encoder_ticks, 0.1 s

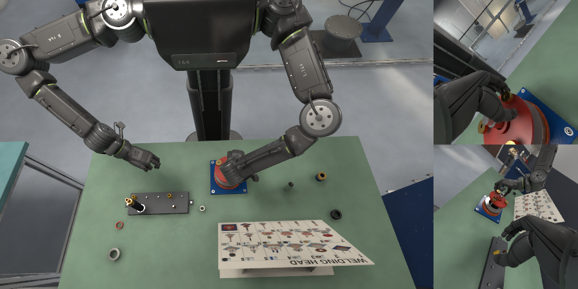R joints 61 77 -99 122 89 -31 -42, 340 -221 205, 0 0 -100, 26 97 0, 37, tips 12 15 105, 20 64 105, 5 64 106, -9 34 55, -18 33 50. L joints 73 21 -123 90 107 -73 -130, 319 111 116, -1 0 -100, 98 -22 -1, 35, tips 13 -16 104, 20 -63 105, 5 -65 106, -8 -34 56, -18 -33 50. Torso joints 857. Base. Camera 651 36 936, -46 -1 -89, 2 100 -2
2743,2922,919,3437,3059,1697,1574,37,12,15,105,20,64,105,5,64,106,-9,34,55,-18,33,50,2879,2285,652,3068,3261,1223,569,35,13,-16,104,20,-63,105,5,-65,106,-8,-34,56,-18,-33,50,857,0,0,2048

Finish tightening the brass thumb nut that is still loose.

2744,2920,919,3433,3065,1696,1570,37,13,14,105,20,64,105,5,63,105,-9,34,55,-18,33,50,2886,2255,641,3055,3243,1200,528,20,13,-17,104,18,-51,103,5,-48,101,-8,-34,55,-18,-33,50,857,0,0,2048
